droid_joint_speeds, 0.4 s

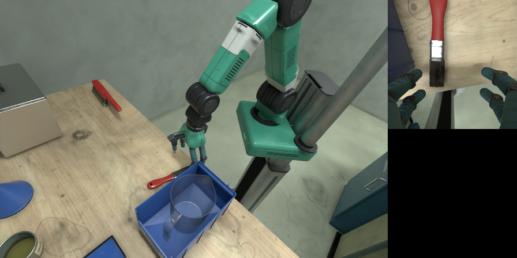R joints -33 27 123 -1 27 89, 399 223 955, 5 3 -100, 57 -82 1, 90, tips 18 -54 147, 18 53 147, -18 53 147, -18 -53 147. Torso joints 827. Camera 458 662 1516, -11 -72 -69, -99 0 15

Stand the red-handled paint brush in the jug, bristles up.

[-0.02, 0.04, 0.01, -0.02, -0.05, 0.13, 0.23, 0.000, -0.010, 0.000, 0.000, 0.010, 0.001, 0.000, 0.009, 0.000, 0.000, -0.009, 0.000, 0.000]
